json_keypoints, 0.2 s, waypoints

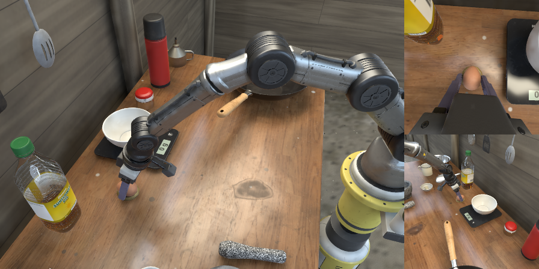R 607 152 26, 34 -2 -94, -4 -100 0, 45. Camera 272 574 707, 21 -69 -70, -96 -29 0
{"arm": {"points": [566.0, 153.7, 138.4, 608.7, 184.0, 25.7, 605.8, 119.5, 25.8]}}

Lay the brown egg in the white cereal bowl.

{"arm": {"points": [566.0, 153.6, 137.5, 608.6, 181.5, 24.8, 606.0, 121.9, 24.8]}}
